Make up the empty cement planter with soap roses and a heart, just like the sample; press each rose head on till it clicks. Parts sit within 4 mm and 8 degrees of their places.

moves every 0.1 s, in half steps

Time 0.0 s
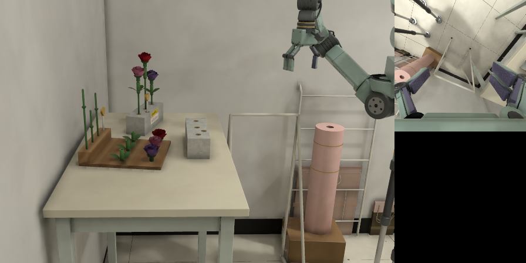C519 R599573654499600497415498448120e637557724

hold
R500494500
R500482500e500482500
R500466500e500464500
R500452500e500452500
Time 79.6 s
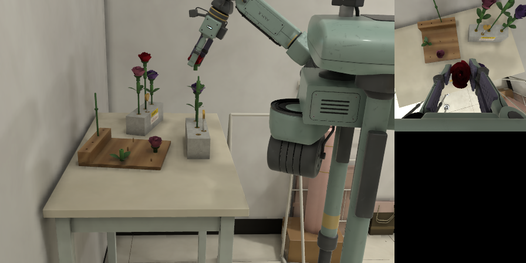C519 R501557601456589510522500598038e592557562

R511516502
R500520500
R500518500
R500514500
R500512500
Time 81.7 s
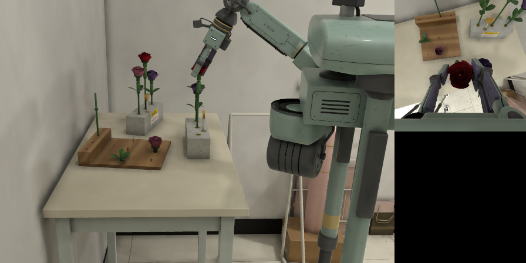C519 R503565600455589510522501598047e597563562

R499500506
R501494504503500498500
R501492504
hold
hold
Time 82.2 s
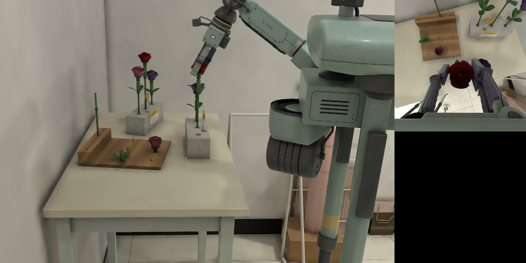C519 R502564600456589509522501598047e596562562

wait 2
R501500502503500501500
R502502503
R502506503
R501508502502500499500
hold
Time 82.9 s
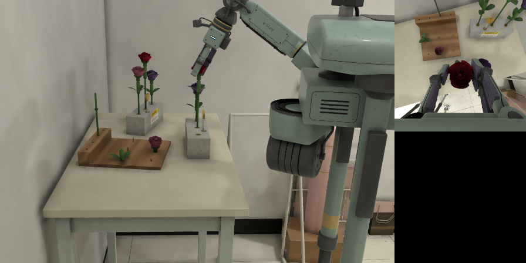C519 R503565601455589509522501598047e596562562

R500502500502500499507
hold
R501502502502500499510
hold
R500500500
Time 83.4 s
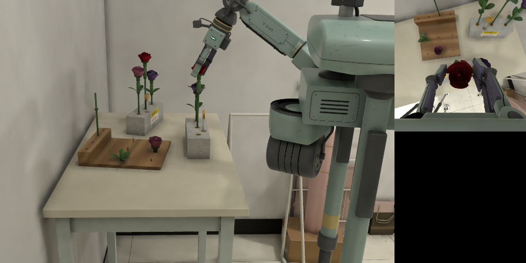C519 R503565601456589509522501598058e596562562

hold
hold
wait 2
R500500500500500500496
hold
hold
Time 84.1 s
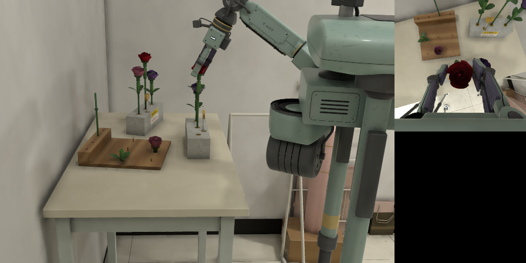C519 R503565601456589509522500598054e596562562

R500500500500500500512
hold
hold
hold
hold
hold
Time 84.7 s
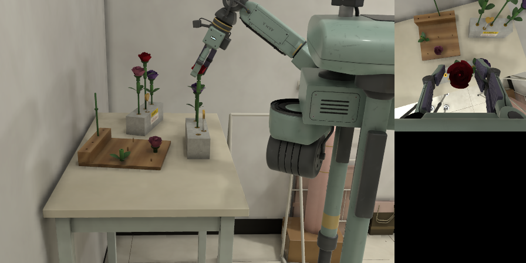C519 R503565601456589509522500598066e596562562

R502484499
R503466498
R505444497
R502434496
R483448492
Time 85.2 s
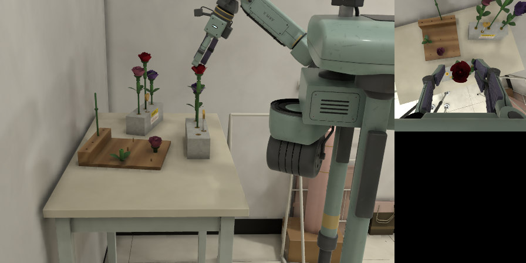C519 R504555600456589509522501598066e593556561

R458480487501502502500
R427512481
R405528477502504499500
R396538474502504499500
R397544472500504500500
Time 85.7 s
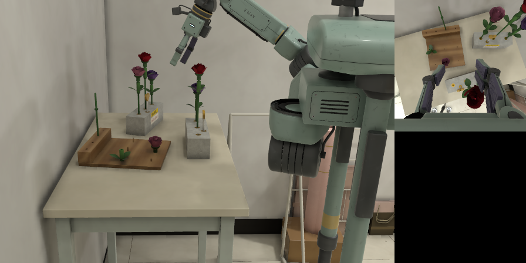C519 R484557595456589511524500597066e582553564

R402548472501506502500
R401552470501506502460
R403554471501506502460
R406558471500506500460
R406560471500506500500e436516512
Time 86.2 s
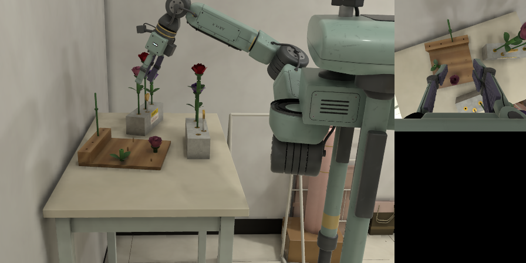C519 R459571587457589514529500596050e566554567

R406558474501506502500e427516510
R404556482
R412548494501504502500
R431534505
R456518510
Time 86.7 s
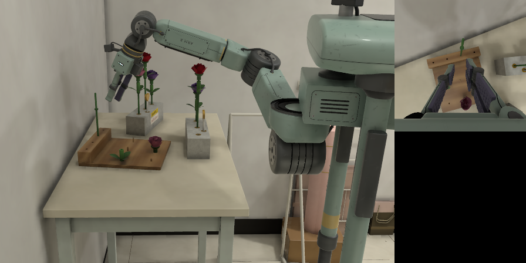C519 R436584583458589515533499595024e547557568

R482506509
R495502503
hold
hold
hold
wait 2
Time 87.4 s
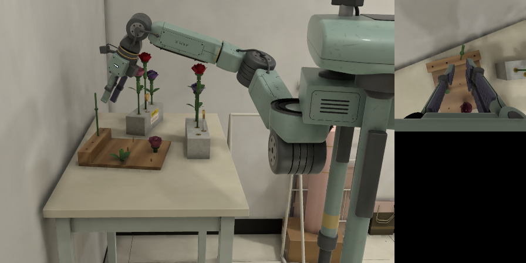C519 R433584584457589516533499594024e545558567

R492502506499500498500
R483506511
R471512517498500497500
R463518520498500497500
R458522521
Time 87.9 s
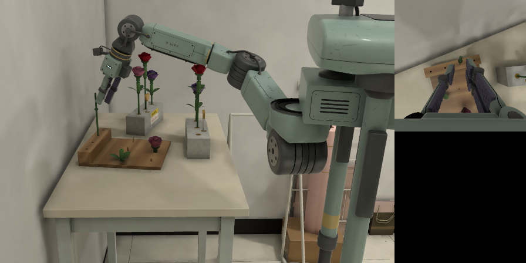C519 R427587588459590514533500595024e538559566

R461522517
R469518511
R478512507
R489506505
hold
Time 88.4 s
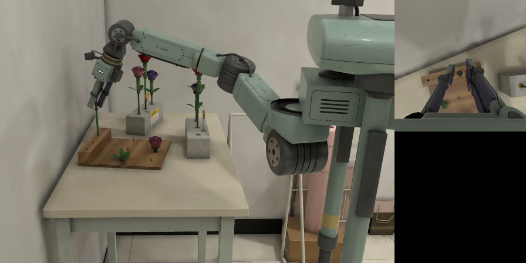C519 R421591590459590514533500594024e531561565

hold
R500500500500500500476
hold
hold
hold
hold
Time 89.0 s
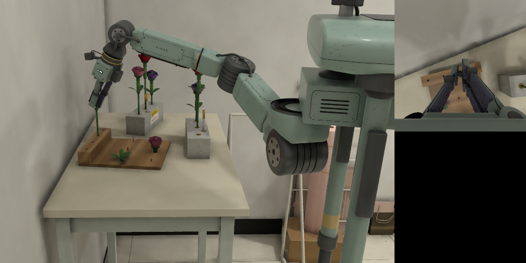C519 R420591590459590514533500594005e531561565

hold
hold
hold
hold
hold
R500484500
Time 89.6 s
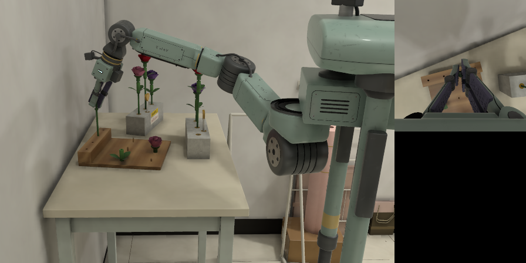C519 R420591590459590514533500594004e531561565

R500468500
R500444500
R498428501
R503420501
R512422499500498500500
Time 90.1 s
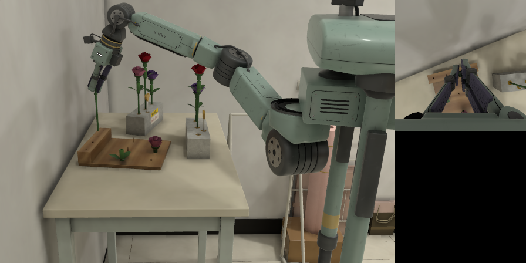C519 R421576590459590514533500595004e527554561

R542444498500496500500
R570464494501494502500
R595480494501494502500
R607488491500492500500
R610494489499490498500
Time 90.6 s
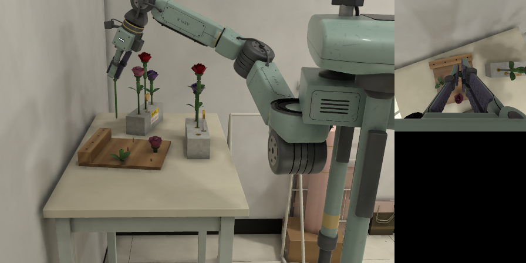C519 R439566589457589513528499596004e546551565

R613496489499490498500
R613496489497490499500
R612496488497490499500
R614500486499490498500
R614500486499490498500
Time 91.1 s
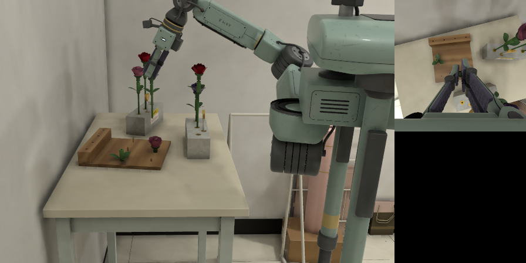C519 R469565586456589510520499598004e574554566

R611502486499488498500
R611504486500488500500
R608504485500490500500
R598504485499490498500
R574504489499492498500
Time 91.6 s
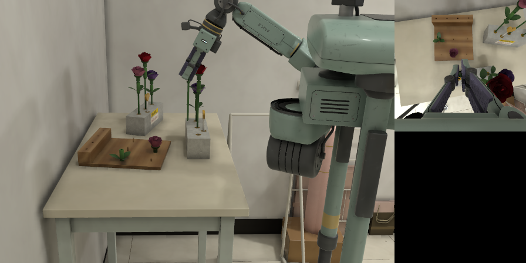C519 R497565583455589506511498599004e597562562

R546504493499494498500
R523502499
hold
hold
hold
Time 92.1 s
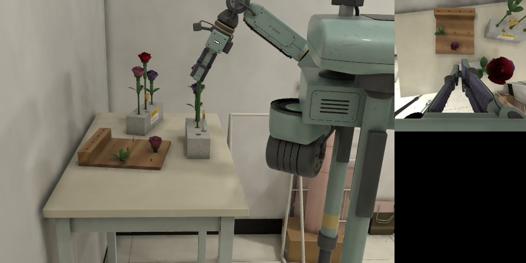C519 R503566582455589505508499600004e601564560

hold
hold
hold
R499516498
R501532497
R502546499
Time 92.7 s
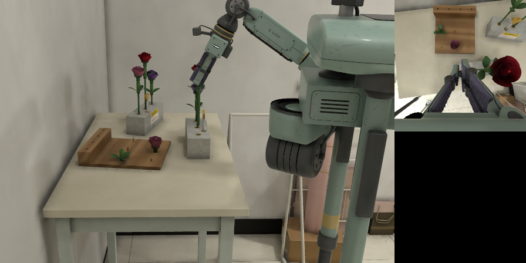C519 R503570582455589505508499600004e602566560

R500548500
R500540500
R500532500
R500536500
R499548498
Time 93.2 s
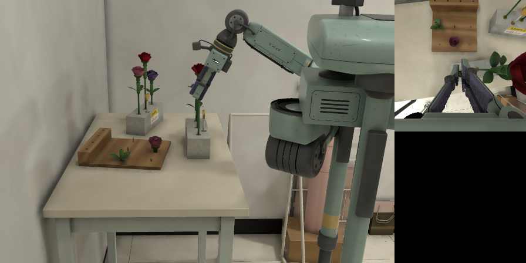C519 R503581582455589505508499600004e605573560

R500548500
R500540500
R500524500
hold
R501502502500500500500
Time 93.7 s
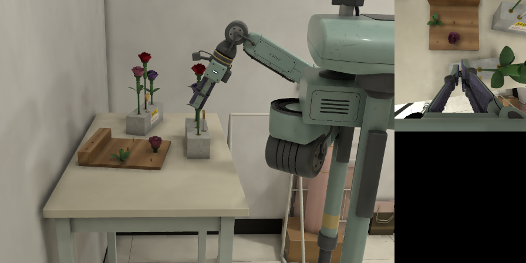C519 R503588582455589505508499600004e607578560

hold
R500502500500500500518
hold
hold
hold
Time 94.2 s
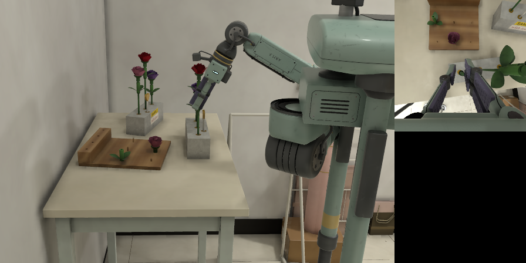C519 R503588582455589505508499600023e607578560

hold
hold
R502498499
R507488500
R512476499
R512456499
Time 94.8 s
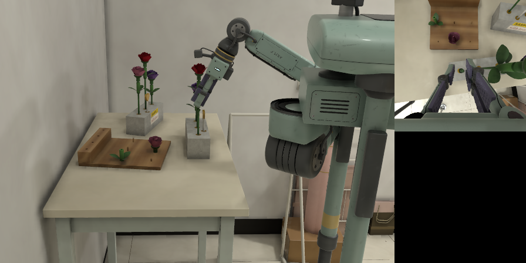C519 R505584582455589505508499600024e607577559

R504444499
R474442498
R441456498500502500500
R412472494500504500500
R406490489500506500500
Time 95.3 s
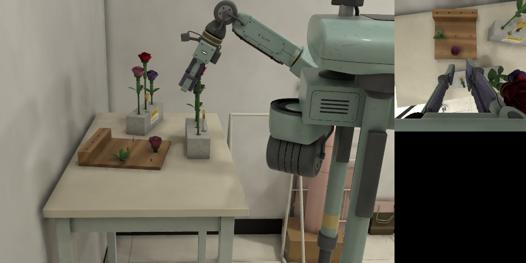C519 R492573581455589505510499600024e597567563

R412518477500508500500
R420546467500512500500
R429566463500512500500
R436572461500512500500
R436576459498512501500
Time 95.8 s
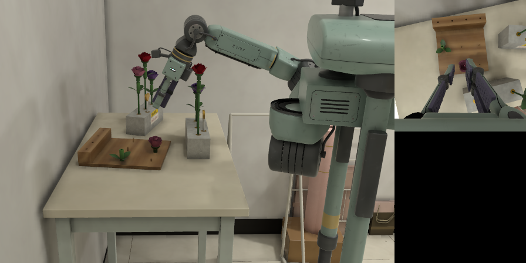C519 R472587572457590509520499598024e584564567

R436574459498512501500
R436574459500512500500
R439572459500512500500
R443568461500512500500e441514513
R448562465499510498500e443514512
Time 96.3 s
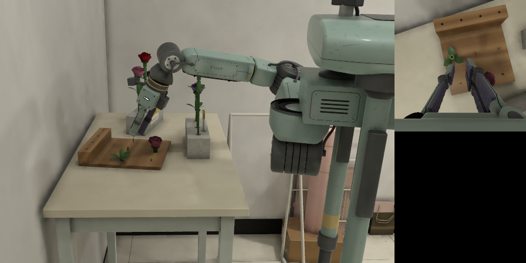C519 R456605561459590513530500595024e570566570

R461548473500506500500
R474530483500504500500
R489514491
hold
hold
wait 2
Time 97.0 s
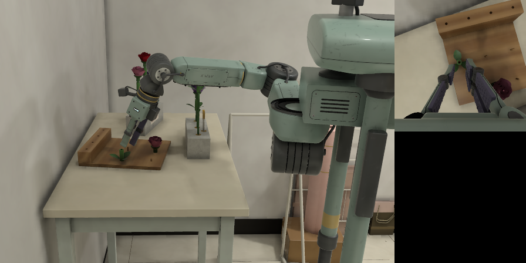C519 R452611558459590514532500595024e563567571

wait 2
R491506504
R482514505
R476524504
R477528506
R482526505
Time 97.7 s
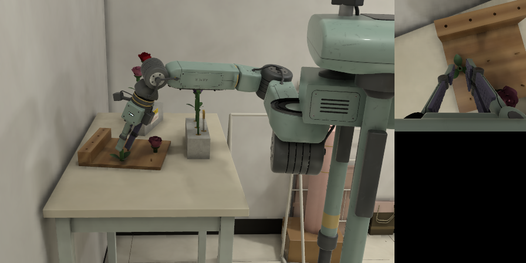C519 R447615559460590514532500595024e559569572

R489522502
R495514503
R498506501
R500500500
R500498500500500500484
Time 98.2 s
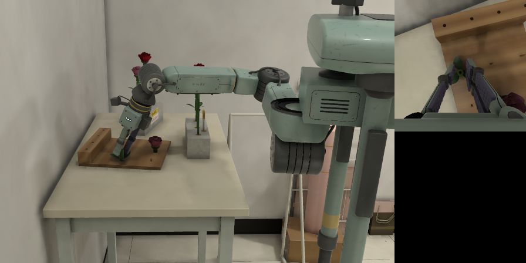C519 R446618559459590514532500595024e558571572

hold
hold
hold
hold
hold
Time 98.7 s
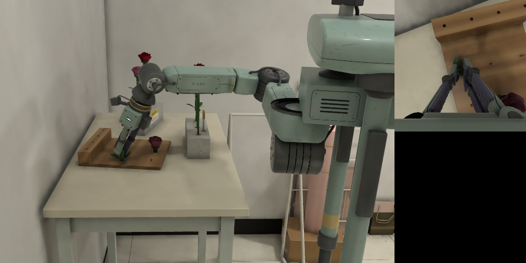C519 R446618559459590514532500595012e558571572

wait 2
R500488500
R502472499
R503450501
R507434503
R521428510500494500500
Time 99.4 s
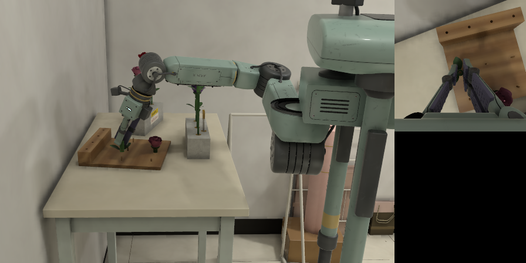C519 R446609559459590514532500595012e559566571

R540430517500486500500
R558432526498480501500
R569434531500476500500
R573438530499476498500
R573438530499476498500
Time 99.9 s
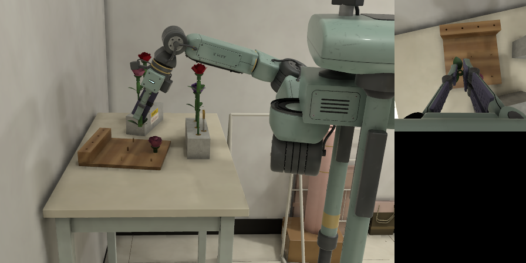C519 R461591566457590507515500599012e573564570

R574436532500474500500
R574436532500474500500
R574436532499476498500
R573438530499476498500
R568442529501476497500
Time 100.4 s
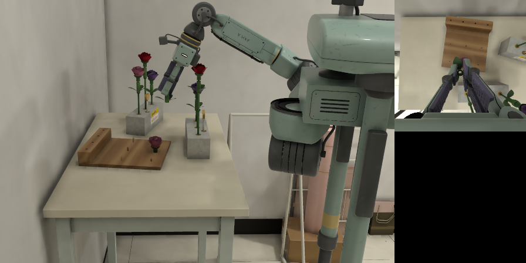C519 R481574574456590497493500600012e585565567

R562448528502478499500
R545460520500484500500
R531474513499490498500
hold
R504498502
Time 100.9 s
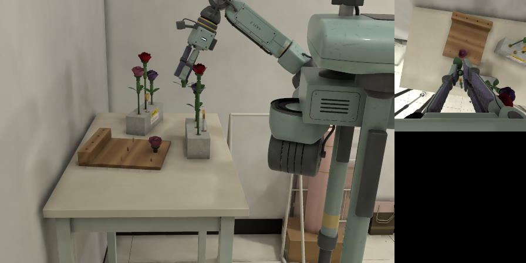C519 R492564579458590491480500598012e587563566

hold
hold
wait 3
R506500501
R515502504e522496490
R533502509e540490481
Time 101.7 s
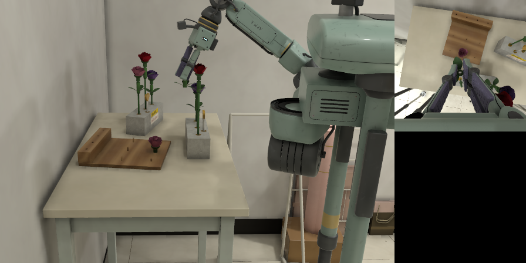C519 R493565580458590491480500598012e589563565

R545502513e543496481
R548502514e536506486
R539504512
R523512506
R508518502
